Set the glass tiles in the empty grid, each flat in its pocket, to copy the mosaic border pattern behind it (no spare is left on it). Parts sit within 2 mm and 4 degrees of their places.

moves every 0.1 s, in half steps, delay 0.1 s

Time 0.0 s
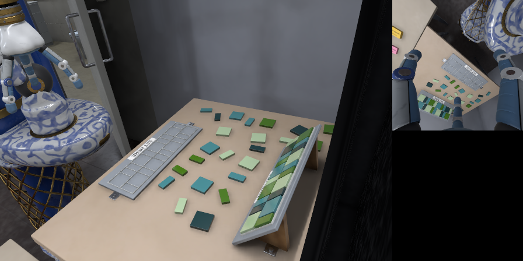C534 R401557398501600500536500593142t500418647i571541647m429541647e325503426

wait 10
R500494500
R500482500e500482500
R500466500e500464500
R500454500e500456500
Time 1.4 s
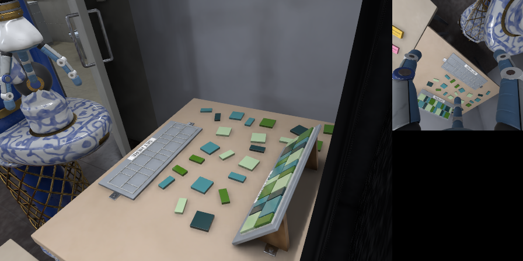C534 R401554398501600500536500593142t500418647i571541647m429541647e325502426

R500450500e502456501
R500450500e502456501
R500456500e500456500
R500458500e500458500
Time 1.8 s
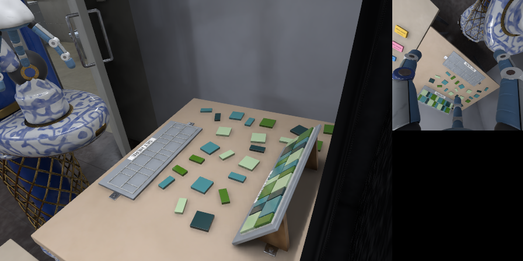C534 R401543398501600500536500593142t500418647i571541647m429541647e325492426

R500466500e498460499
R500480500e498468499
hold
hold
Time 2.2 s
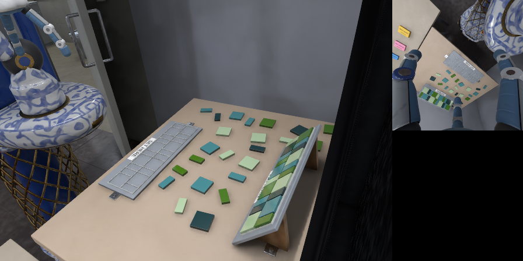C534 R401537398501600500536500593142t500418647i571541647m429541647e325484426

hold
hold
hold
B503502497
B512508488
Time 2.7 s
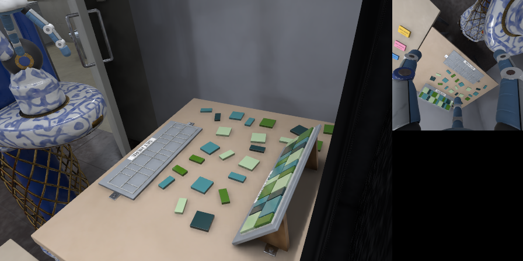C534 R401537398501600500536500593142t500418647i571541647m429541647e325484426

B523514477
B533520467
B538524462
B540525459
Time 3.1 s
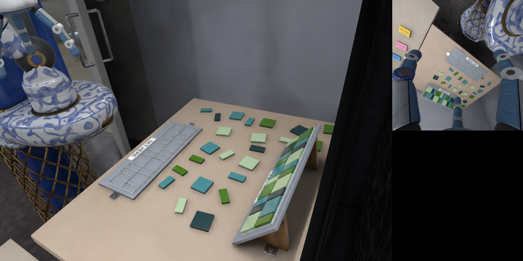C534 R408537396501600500543500590142t500418647i571541647m429541647e332484429

B538523462
B533520467
B524515476
B513508487
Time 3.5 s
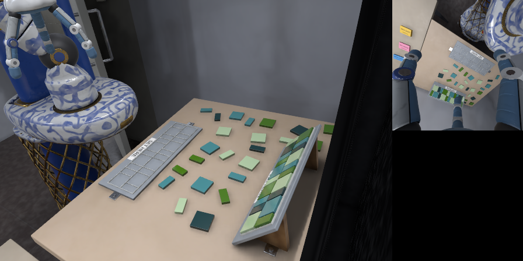C534 R419537393501600500553500585142t500418647i571541647m429541647e347484434

hold
hold
hold
hold
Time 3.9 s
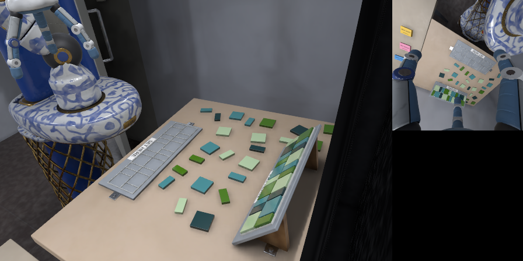C534 R419537392501600500554500584142t500418647i571541647m429541647e350484434

hold
hold
R506506499500504500500t500503500i497499500m503498500
R513512499500510500500t500509500i493496500m507496500
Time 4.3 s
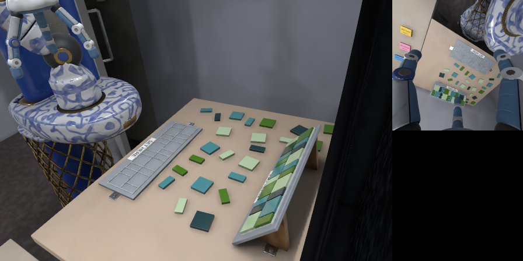C534 R420537392501600500554500584142t500418647i571541647m429541647e350484434

R521522498500516500500t500512500i490494500m510494500
R531532497500522500500t500510500i491494500m509495500
R542542495500530500500t500507500i491495500m509495500
R552552492500538500500t500506500i491495500m509495500
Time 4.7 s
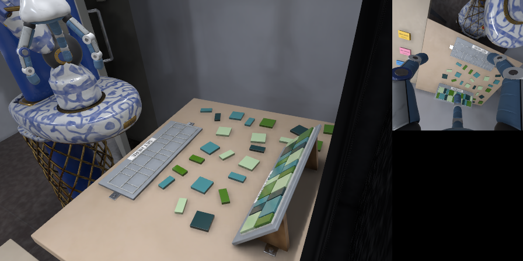C534 R425543392500600500565500576121t500431647i559534647m441534647e355481435

R562564492500544500500t500505500i491495500m509495500
R569572492498548499500t500506500i491495500m509495500e591474502
R571572493498550499500t500507500i491495500m509495500e589484491
R570574490498552499500t500508500i491494500m509494500e576500470
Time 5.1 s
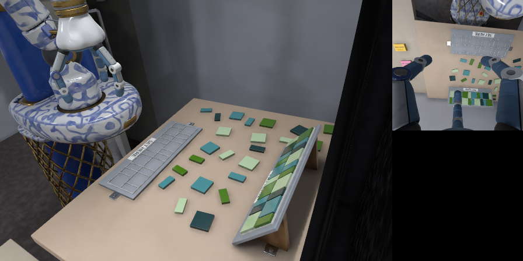C534 R439557390500600501586500550100t500439647i549528647m451528647e372475436

R571576488497552498500t500508500i490494499m510494499e560516444
R573576489497550498500t500508500i490494495m510494495e552526431
R571578493499550497500t500508500i494497497m506497497e556532429
R571582493498550499500t500508500i495498495m505498495
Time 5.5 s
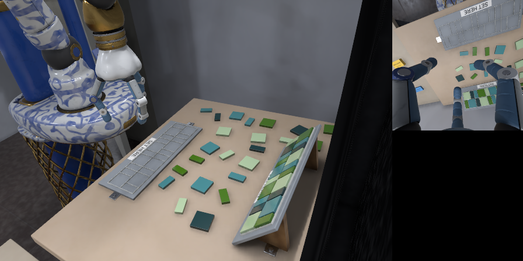C534 R454574388500600500599500514074t500449647i536521644m464521644e387478425

R569582492498548499500t500510495
R568584493498546499500t500503499i496498498m504498498
R566586492498546499500t500511499i488492495m513492495e557562432
R563586493498544499500t500504496i501500499m499500499e547576425
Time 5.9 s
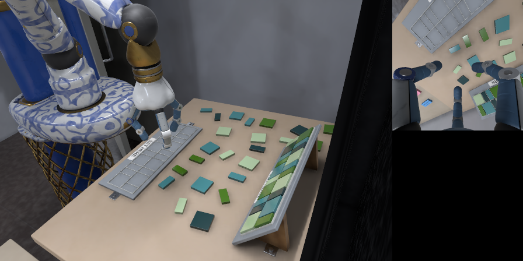C534 R468592386499600500598501479062t500458645i532519641m468519641e400487411

R559586492499542497500t500507498i495497499m504497499e542582429
R555584494498538499500t500496499i506504502m493504502e539584440
R546578497498532499500t500498498e534582448
R536570498498524499500e526572459
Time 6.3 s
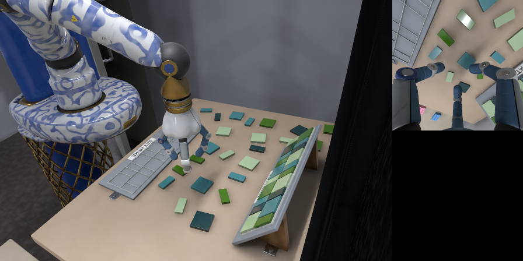C534 R480610384499600500587501451055t500462643i530517640m470517640e410504396

R526558498499516497500m498501500e521554473
R516548499499510497500e514542480
R507532500498506499500e506532485
R504522501e501524488
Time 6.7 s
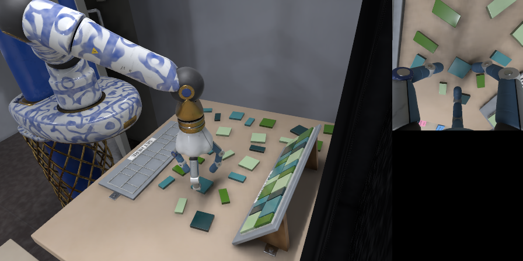C534 R485622384500600500581500441060t500462640i533519641m467519640e415517389

R502512501
R500506500
hold
hold
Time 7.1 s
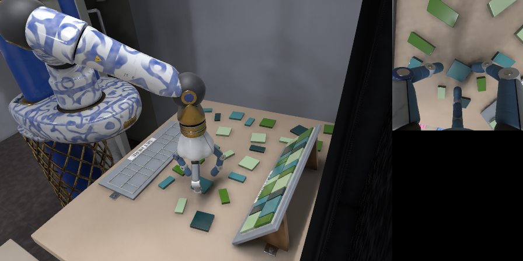C534 R485624384500600500581500441060t500462640i533519641m467519640e415520388

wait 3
R500502500
R501506498
R502510497
R502512497503502499500
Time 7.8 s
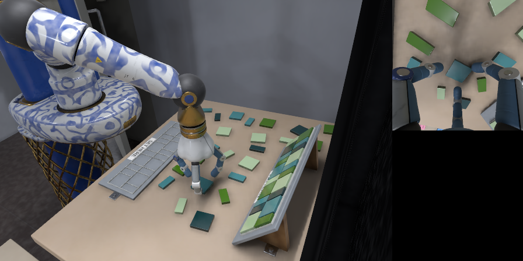C534 R485625383500600500581500441060t500462640i533519641m467519640e415520387

R502510497
R499510497500500500500
R500510500
R500508500
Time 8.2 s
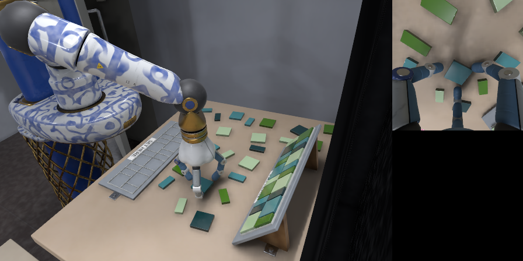C534 R486627383500600501580501441060t500462640i533519641m467519640e416523387

R500508500
R500508500
R500500500i501500500
R500498500
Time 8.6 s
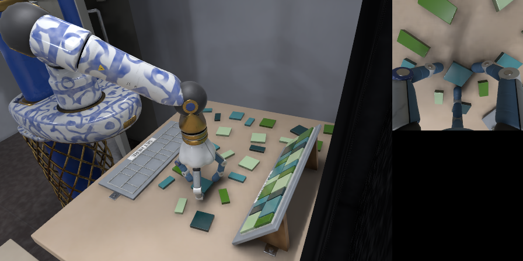C534 R486628383500600501580500441060t500462640i533519640m467519640e416523387

hold
hold
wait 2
R498506503t500501499i499499498m502499498
R499510504t500505494i494497492m506497492
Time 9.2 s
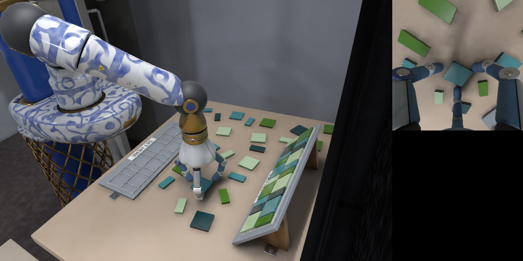C534 R486628383500600501580500441061t500462640i533519640m467519640e416523387

R499510504t500511493i490494493m510494493
Ri490494495m510495495
Rt500507498i501501501m499501501
Rt500502501i500502500m500502500
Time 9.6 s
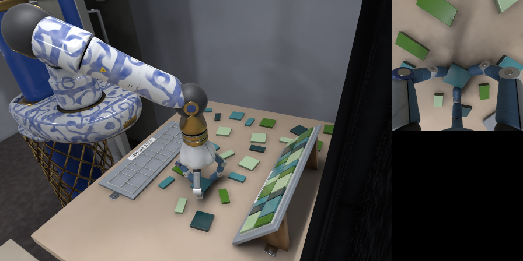C534 R486630383500600501580501441045t500471634i528514634m472515634e417524386

Rt500495505i496500498m504499498
Rt500496504i492496496m508496496
Rt500500501i491495496m509495496
hold
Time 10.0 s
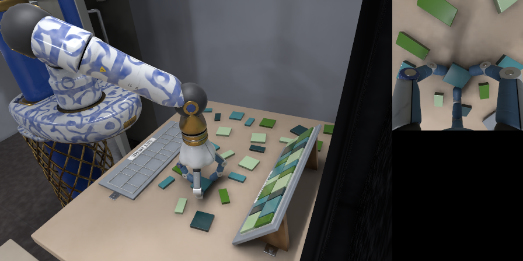C534 R486629383500600501580500441046t500470637i528515634m472514634e417524386

hold
hold
R494490501i491498497
R485478504
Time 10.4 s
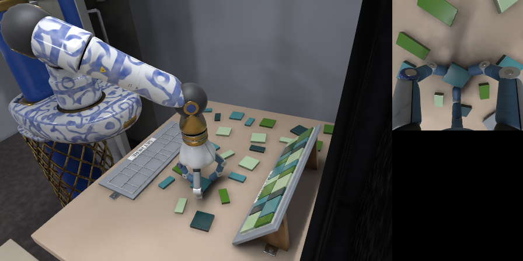C534 R486629383500600501580501441045t500470637i528514634m472514634e417524386

R463472508
R440470512502498501500m509498497
R410474518502496504500
R389482523502494504500
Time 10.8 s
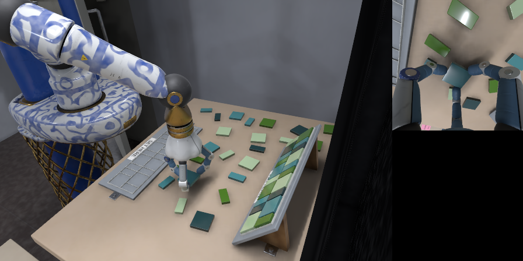C534 R476623386500600501581501441045t500470637i528514634m472513634e410517387

R384490524502494504500m509499497
R386496524504496505500
R404502519504496505500
R424508515503496502500
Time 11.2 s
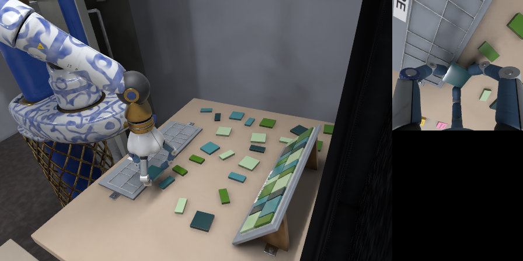C534 R452622391497600502583503445045t500470637i528514634m472514634e393507390

R449510511503498502500
R471510507
R486508503
R494506501
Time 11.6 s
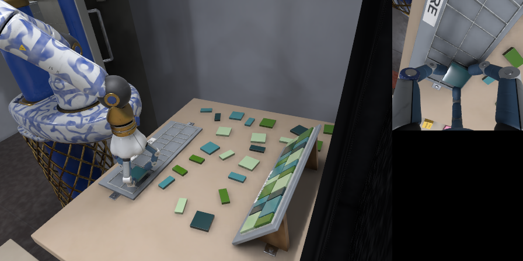C534 R442624393496600503584505446045t500470637i528514634m472514634e385505392

hold
hold
Ri491499497
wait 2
R502502497501498503500
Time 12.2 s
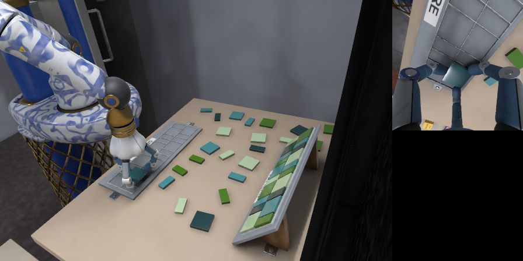C534 R442624393496600503584505446045t500470637i528514634m472514634e385505391

R503506495504498505500
R503508495
R502508497
R500506500
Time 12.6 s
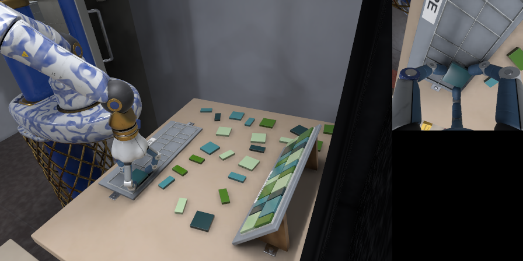C534 R442626392494600505584508447045t500470637i528514634m472514634e386507390

R500504500
R500502500
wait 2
Rt500502499i496499499m505499499
Rt500499500i499500500m501500500
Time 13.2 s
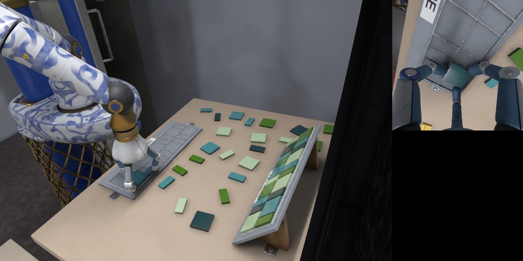C534 R442626392494600505584508447045t500470637i528514634m472514634e387508389

Ri501500501m499500501
Rt500498500i502501502m498501502
Rt500497500i502501504m498501504
Rt500494499i502502503m498502503
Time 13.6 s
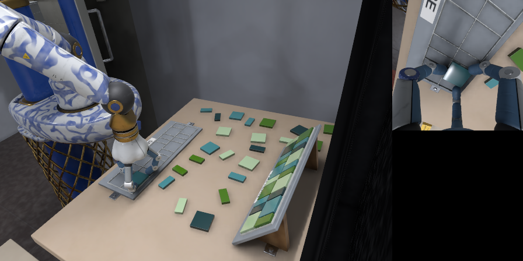C534 R442626392494600505584508447048t500469637i529514635m471514635e387508389

Rt500495500i500501501m497503504
Rt500497500i498500497
Rm496504503
Rm495504503
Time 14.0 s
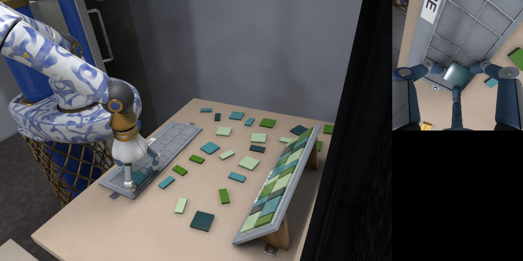C534 R442626392494600505584508447052t500463637i530516637m471514637e387508390

R500502500m495505504
R500498500m494505504
R500496500
R500494500t500501500m498502500
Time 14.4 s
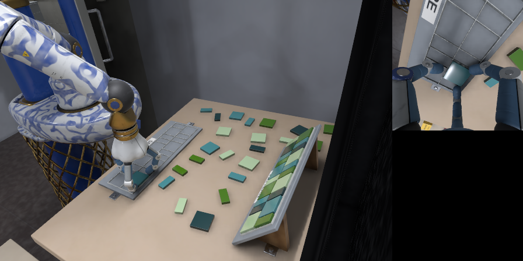C534 R442626392494600505584508447055t500463637i529515635m468517640e387507390

R500494500m500501498
Rt500501499m502499497
Rt500501499i500501500m503498496
Rt500501499m503499496
hold
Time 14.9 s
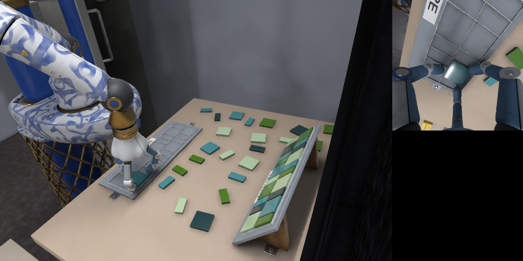C534 R442625392494600505584508447052t500465636i528516635m470517636e386507390

R499494502t500498504i505503506m497503505
R499486502t500497504i505503505
R499470502m497502504
R501454503t500499501i501501501
R503436502498500499500
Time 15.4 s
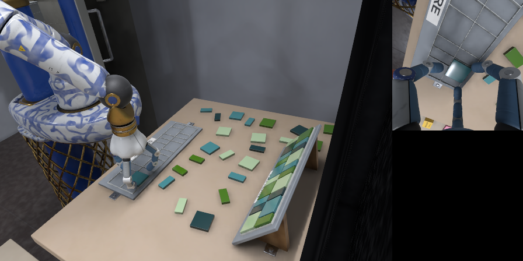C534 R442621392494600505584508447060t500462639i533519640m467519640e385505392

R505422506498500496500
R509424511496500495500
R511436515496500495500
R511458515496500495500
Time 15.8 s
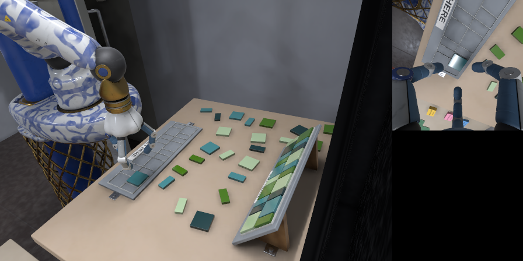C534 R443606394496600503584504447061t500462640i533519640m467519640e380496400

R511482512496500495500
R509496508498500496500
hold
hold
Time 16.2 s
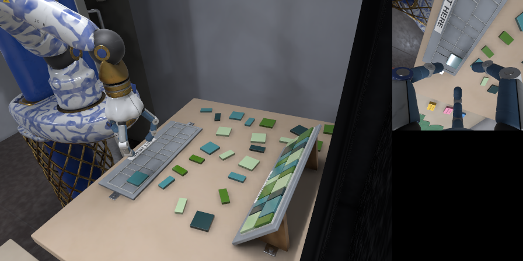C534 R446600396500600500585500447061t500462640i533519640m467519640e379492404

hold
hold
hold
R502492497e500492507
R506478492498502496500e498484520
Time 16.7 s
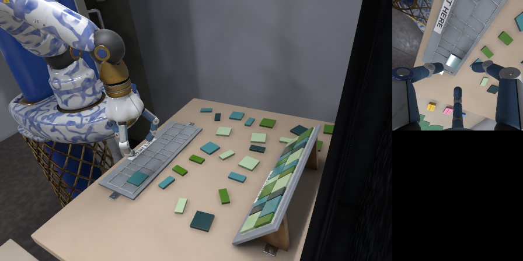C534 R446600396500600500585500447061t500462640i533519640m467519640e379492404

R512456489495502494500e493472534
R517434485491502492500e492462550
R525416485488504489500e494452569
R531402490486502488500e499448587
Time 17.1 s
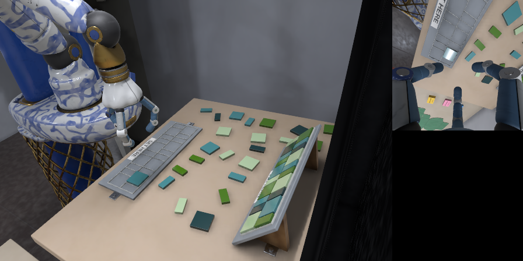C534 R449589393505600495583493445061t500462640i533519640m467519640e378486411

R539394500484500489500e511446600
R547396516484496491500e527448613
R559406531485492494500e545454621
R570428546486490495500e567466621
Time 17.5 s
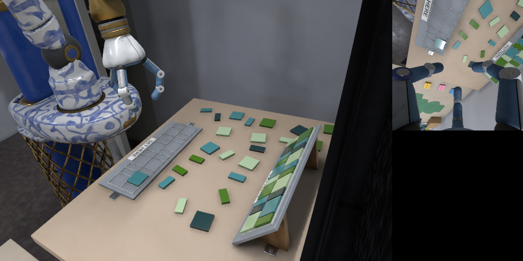C534 R458567395513598484583481448061t500462640i533519640m467519640e380475432

R578458559490486500500e585480617
R584490568494484505500e603494605
R586526569499484509500e612510584
R583556567505484511500e617524563
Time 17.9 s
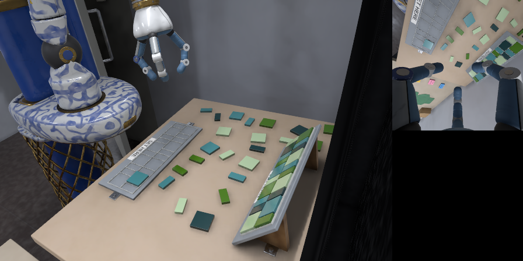C534 R475560408513597478589479459061t500462640i533519640m467519640e398470457

R573582563512484511500
R563596560516486511500
R550600554519488511500
R537594545519492508500
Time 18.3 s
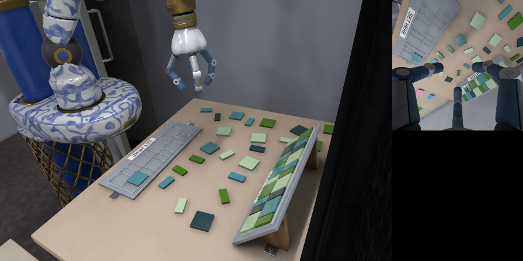C534 R490578422505599487594491467061t500462640i533519640m467519640e423477468

R524582536517494507500
R515562527514496505500
R509540518511498502500
R504518508506500499500
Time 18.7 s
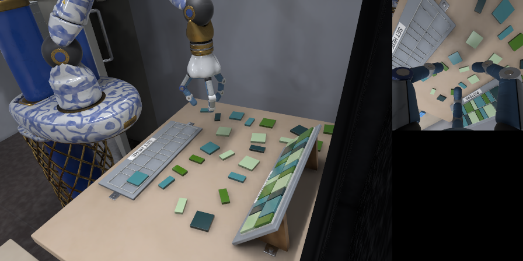C534 R495594429500600499596500470061t500462640i533519640m467519640e438486468

hold
hold
hold
hold
R510500500
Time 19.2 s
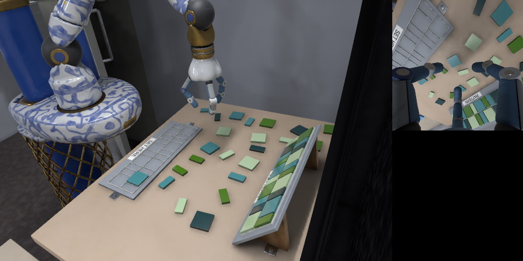C534 R496595430500600500595500470061t500462640i533519640m467519640e440487467

R527504499
R550512498
R569520499
R590534499
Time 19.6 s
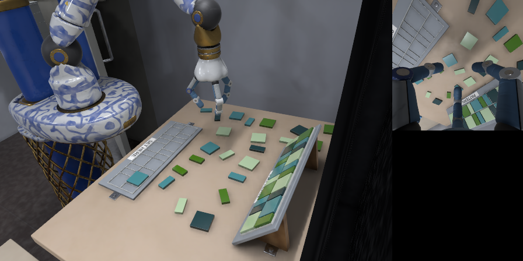C534 R501596430500600500595500470061t500462640i533519640m467519640e444490467

R606548498501500498500
R603564498
R589576498
R560576500
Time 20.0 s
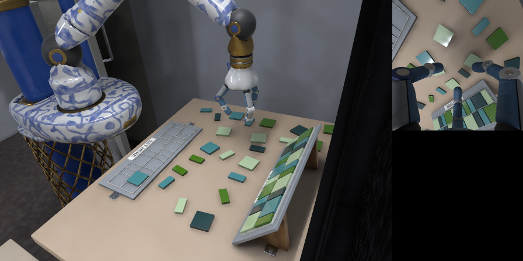C534 R522606429499600501595501470061t500462640i533519640m467519640e459507464

R537570499501498496500
R517552500e518538498
R507532500499500497500
R502516501
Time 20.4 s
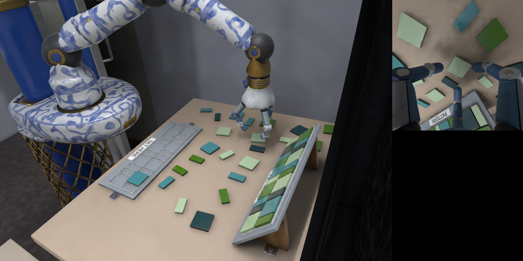C534 R531621429500600501596500471061t500462640i533519640m467519640e467521461

R500508500
hold
hold
hold
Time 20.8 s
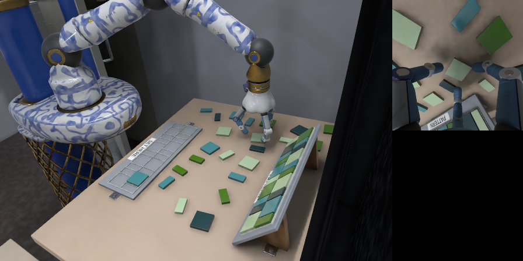C534 R532623430501600501596499471061t500462640i533519640m467519640e467522461

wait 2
R500502500
R500506500
R499510502
R501512503
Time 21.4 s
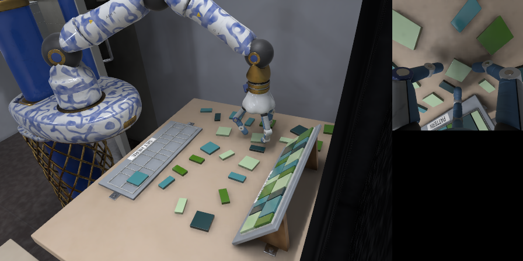C534 R532624430501600501596499471061t500462640i533519640m467519640e467522461

R502510501
R500508500
R498508499
R500508500
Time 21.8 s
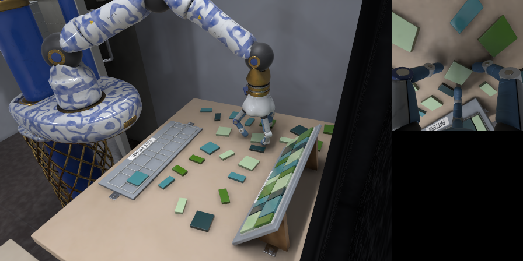C534 R532626430501600501596499471061t500462640i533519640m467519640e468523461

R500508500
R500506500
R500506500
R500506500
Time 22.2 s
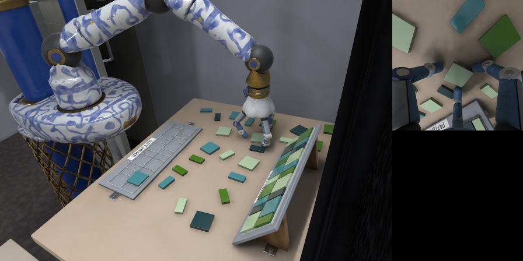C534 R532627430501600501596499471061t500462640i533519640m467519640e468524461

R500500500
Rt500500501
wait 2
R500500500
Rt500499500
Rt500502497i497498496m503498496
R500506500t500508493i492496493m508495493
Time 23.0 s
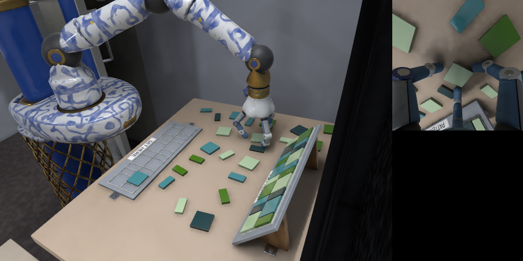C534 R532627430501600501596499471061t500462640i533519640m467519640e468524461

R499510497t500511493i490494493m510494493
R499506497499500497500i490495496m509494496
R500502500t500505498i502502501m498502501
Rt500499502i499501499m501501499
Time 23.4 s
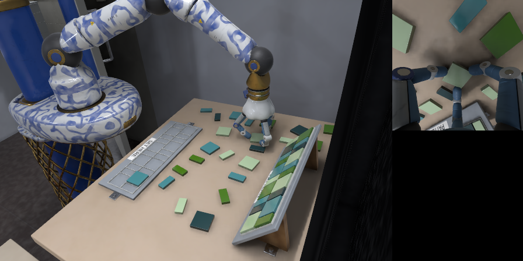C534 R532629430502600501596499471045t500471634i528515634m473514634e468525461

Rt500495505i495498498m505499498
Rt500498504i491495496m509495496
Rt500500502
hold
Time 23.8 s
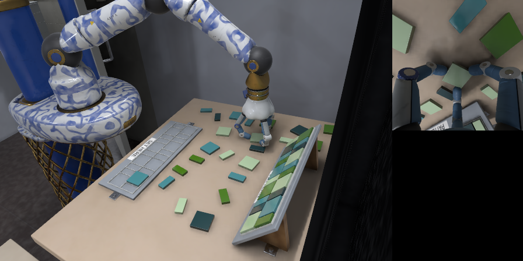C534 R532628430502600501596498471046t500470636i528514634m472514634e468524461

Rt500501500m509498496
hold
hold
R494492498
